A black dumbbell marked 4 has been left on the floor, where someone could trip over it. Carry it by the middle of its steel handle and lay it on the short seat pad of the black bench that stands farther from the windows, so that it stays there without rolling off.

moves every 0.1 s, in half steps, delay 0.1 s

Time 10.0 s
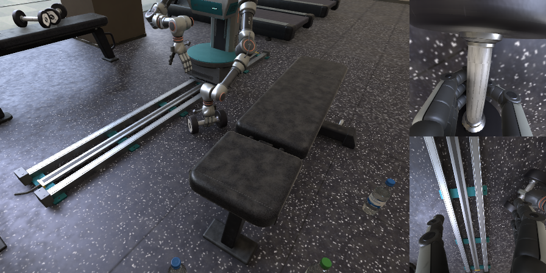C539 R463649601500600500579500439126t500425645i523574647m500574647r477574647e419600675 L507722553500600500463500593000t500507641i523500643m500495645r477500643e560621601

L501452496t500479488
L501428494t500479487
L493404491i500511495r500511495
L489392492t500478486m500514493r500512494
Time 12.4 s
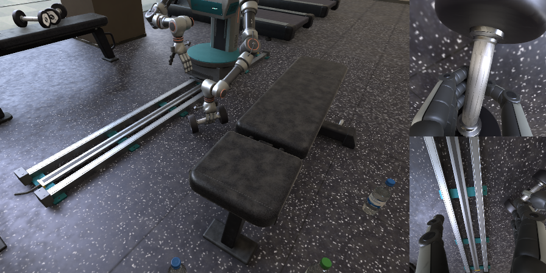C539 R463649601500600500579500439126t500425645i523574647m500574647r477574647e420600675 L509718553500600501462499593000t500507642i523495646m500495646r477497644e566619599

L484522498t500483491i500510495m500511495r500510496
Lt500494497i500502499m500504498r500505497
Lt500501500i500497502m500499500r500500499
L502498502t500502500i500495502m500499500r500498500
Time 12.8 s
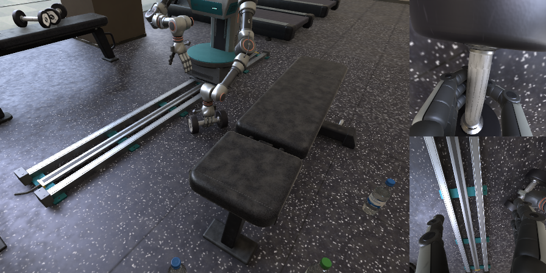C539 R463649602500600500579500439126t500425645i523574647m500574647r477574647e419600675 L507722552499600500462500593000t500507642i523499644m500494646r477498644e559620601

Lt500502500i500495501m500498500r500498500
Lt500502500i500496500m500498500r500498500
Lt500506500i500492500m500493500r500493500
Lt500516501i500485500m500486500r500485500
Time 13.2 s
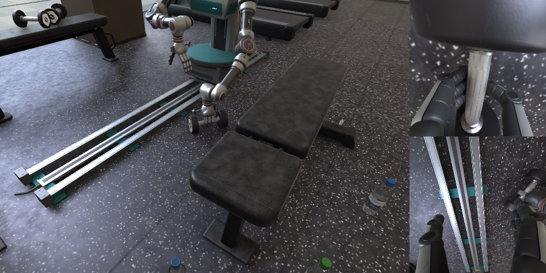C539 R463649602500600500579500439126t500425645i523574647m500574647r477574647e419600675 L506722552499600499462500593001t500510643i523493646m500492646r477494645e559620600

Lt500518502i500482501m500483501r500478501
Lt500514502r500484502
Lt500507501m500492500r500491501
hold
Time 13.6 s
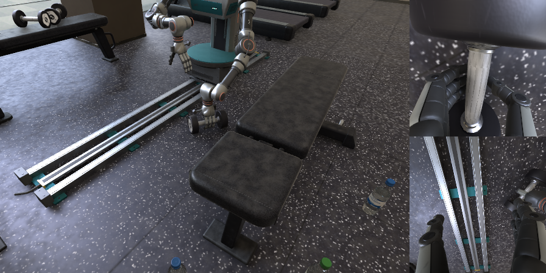C539 R463649602500600500579500439126t500425645i523574647m500574647r477574647e419600675 L507722553500600500462500593032t500526644i523476647m500476647r477475646e560620601

hold
hold
L506500503500504500500t500498500i500502500m500502500r500502500
L510500503500508500500t500497500m500501500r500501500
L508500503500506500500t500487497i500507499m500506499r500506499
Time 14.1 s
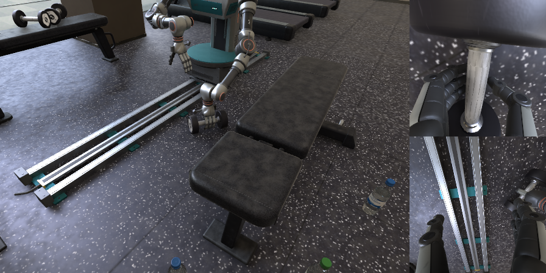C539 R463649602500600500579500439126t500425645i523574647m500574647r477574647e419600675 L507722553500600500463500593035t500527645i523475647m500474646r477474646e560620601

Lt500496500i500504500m500504500r500504500
L500500500t500496500i500505500m500504500
Lt500498502i500504501m500503501r500503501
Lt500497501i500505500m500504501r500504501
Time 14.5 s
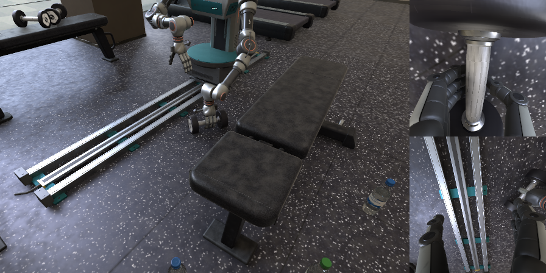C539 R463649602500600500579500439126t500425645i523574647m500574647r477574647e419600675 L509722553500600500466500594023t500520644i523481647m500479646r477479646e562620601

Lt500496500i500505500m500504500
Lt500495500i500506500m500505500r500505500
Lt500495500i500505500m500506500r500506500
Lt500495500i500505500r500506500
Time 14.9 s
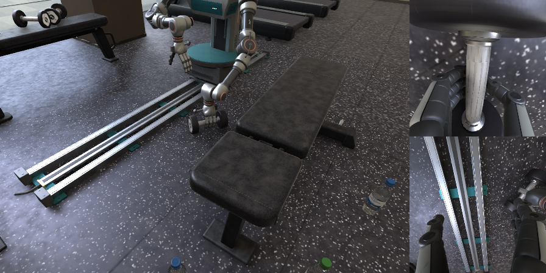C539 R463649602500600500579500439126t500425645i523574647m500574647r477574647e419600675 L508722553500600500466500594015t500517645i523486647m500484647r477483647e562620601

Lt500495500i500506500m500505500r500506500
Lt500495500i500506500m500506500r500506500
Lt500495500i500506500m500506500r500506500
Lt500495500i500505500m500506500r500506500
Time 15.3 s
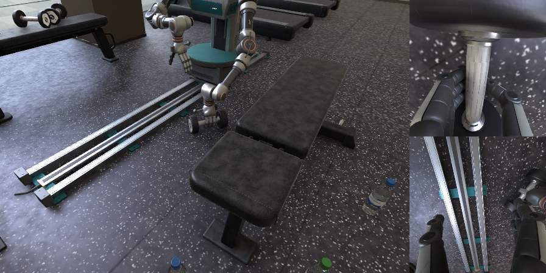C539 R463649602500600500579500439126t500425645i523574647m500574647r477574647e419600675 L508722553500600500466500594004t500511645i523492647m500490647r477490647e562620601

Lt500495500m500505500r500505500
Lt500490495i500506497m500506497r500506497
L500498500t500481489i500511494m500511494r500510494
L500494500t500473482i500516491m500515491r500514492
L500484500i500514493m500515492r500511494
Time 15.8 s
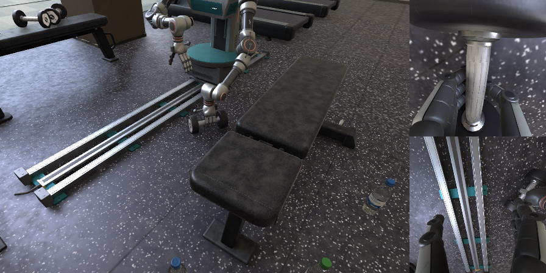C539 R463649602500600500579500439126t500425645i523574647m500574647r477574647e419600675 L508722553500600500466500594000t500507644i523497646m500493647r477497645e562620601

L500470500r500510496
L498454500r500511495
L499430496m500516493
L495406489e551478485
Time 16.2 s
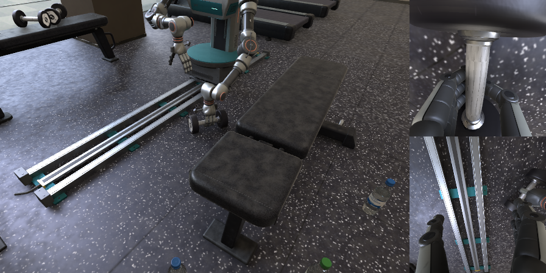C539 R463649601500600500579500439126t500425645i523574647m500574647r477574647e419600675 L509721554501600501466500594000t500505643i523496646m500493646r477496645e564620600

L491390489
L493392491
L493404493
L495418493
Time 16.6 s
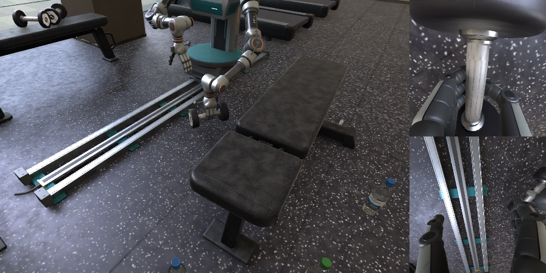C539 R463649601500600500579500439126t500425645i523574647m500574647r477574647e419600675 L509707554501600501466500594000t500506643i523495647m500493646r477497645e572617598

L495436495
L497450495
L494460497
L499466496
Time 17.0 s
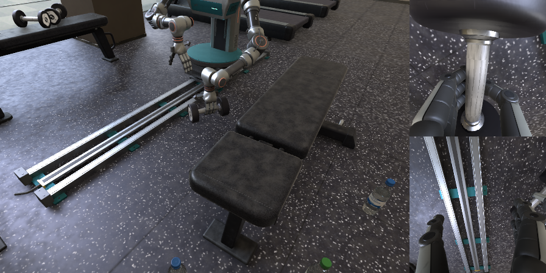C539 R463649601500600500579500439126t500425645i523574647m500574647r477574647e419600675 L509699554500600501466500594000t500506643i523495647m500493646r477496645e575614596

hold
hold
hold
B503500500
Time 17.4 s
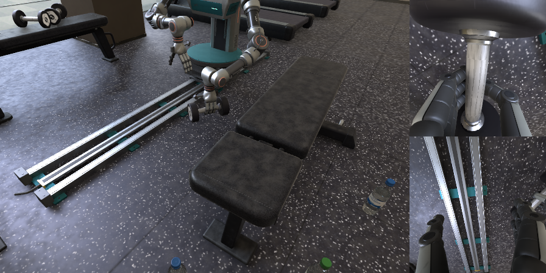C539 R463649601500600500579500439126t500425645i523574647m500574647r477574647e419600675 L509698554500600501466499594000t500506643i523495647m500493646r477496645e576614596

B509500500
L498444498 B515500500
B522501500
L497458495 B528501500
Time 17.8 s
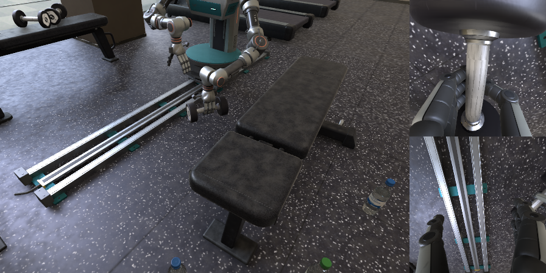C539 R460649598500600500579500439126t500425645i523574647m500574647r477574647e417600672 L506695550500600501466500594000t500506643i523495647m500493646r477497645e574613593

B533500500
L498480500 B538501500
B544501500
B549501501
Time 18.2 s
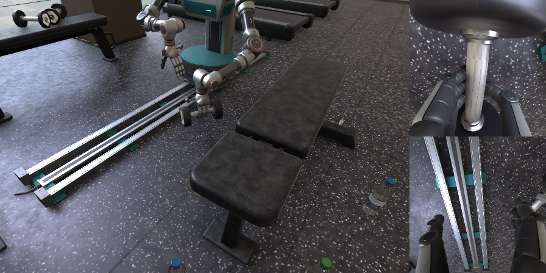C539 R451649585500600500579500439126t500425645i523574647m500574647r477574647e409600661 L497695537500600501466500594000t500506643i523495647m500493647r477496645e566613581

B553501501
B557501500
B561502500
B564501500
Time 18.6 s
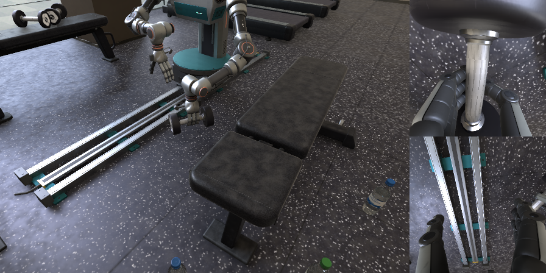C539 R435649563500600500579500439126t500425645i523574647m500574647r477574647e391600637 L481695515500600501466500594000t500506643i523495647m500493647r477496645e549612557

B567501501
B569502500
B571501500
B572501500
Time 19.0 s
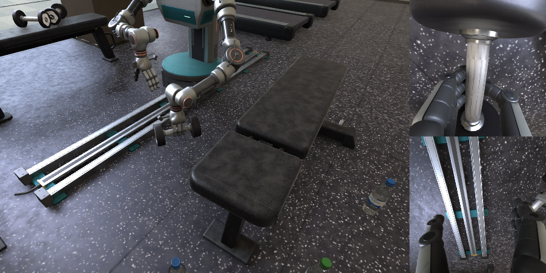C539 R420649542500600500579500439126t500425645i523574647m500574647r477574647e378600619 L466695494500600501466499594000t500506643i523495647m500493647r477496645e536612539

L498470500 B573502501
B573501501
B572501500
B571502500
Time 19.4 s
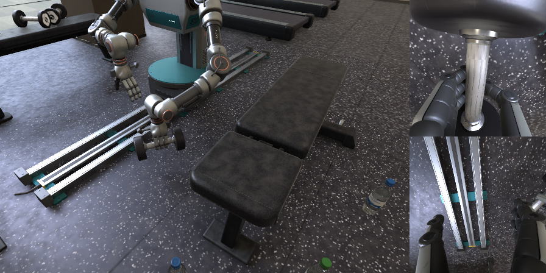C539 R401649516500600500580500439126t500425645i523574647m500574647r477574647e359600593 L447695468500600501466499594000t500506643i523495647m500493647r477496645e517612513

L500470498496500501500 B570501501
B568501501
L498470500 B565501500
B562501500
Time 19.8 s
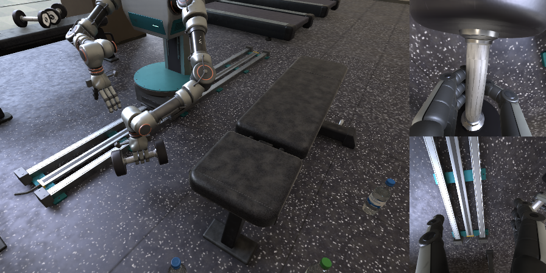C539 R383649491500600501580500440126t500425645i523574647m500574647r477574647e341600568 L429695444500600500465500594000t500506643i523495647m500493647r477496645e499612489

B559501500
B555501500
B550501500
B545501501
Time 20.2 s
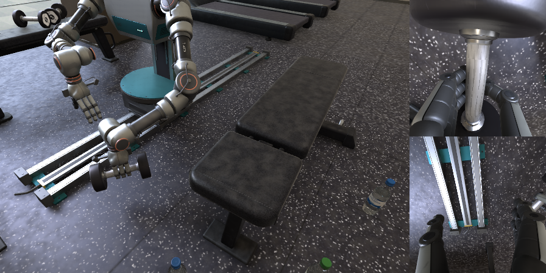C539 R368649471500600501580500439126t500425645i523574647m500574647r477574647e326600547 L414695423500600500465500594000t500506643i523495647m500493647r477496645e483613468

B540501501
B535500500
B530500500
B524501500
